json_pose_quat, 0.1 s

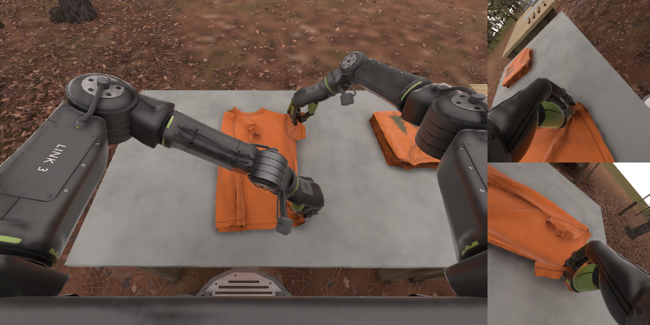R 621 -190 67, -1 1 -100, 21 98 0, 0, tips 16 45 122, 22 58 126, 4 56 124, -13 50 122, -28 53 109. L 307 -151 39, 0 1 -100, -7 100 1, 0, tips 16 -49 121, 23 -60 126, 3 -52 124, -12 -50 122, -28 -52 110. Base. Head 0 55. Camera 96 -2 573, 57 0 -82, 0 -100 0
{"right": {"position": [0.621, -0.190, 0.067], "rotation": [0.005, -0.105, -0.994, -0.003], "gripper": 0.000, "thumb": [0.016, 0.045, 0.122], "index": [0.022, 0.058, 0.126], "middle": [0.004, 0.056, 0.124], "ring": [-0.013, 0.050, 0.122], "little": [-0.028, 0.053, 0.109]}, "left": {"position": [0.307, -0.151, 0.039], "rotation": [0.002, -0.033, 0.999, 0.004], "gripper": 0.000, "thumb": [0.016, -0.049, 0.121], "index": [0.023, -0.060, 0.126], "middle": [0.003, -0.052, 0.124], "ring": [-0.012, -0.050, 0.122], "little": [-0.028, -0.052, 0.110]}, "base": [0.000, 0.000, 0.000], "head": [0.000, 0.958]}

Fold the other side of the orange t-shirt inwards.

{"right": {"position": [0.620, -0.176, 0.079], "rotation": [0.005, -0.107, -0.994, -0.003], "thumb": [0.021, 0.081, 0.099], "index": [0.019, 0.031, 0.113], "middle": [0.004, 0.045, 0.119]}, "left": {"position": [0.306, -0.145, 0.044], "rotation": [0.002, -0.033, 0.999, 0.005], "thumb": [0.021, -0.081, 0.100], "index": [0.019, -0.033, 0.114], "middle": [0.005, -0.043, 0.119]}}
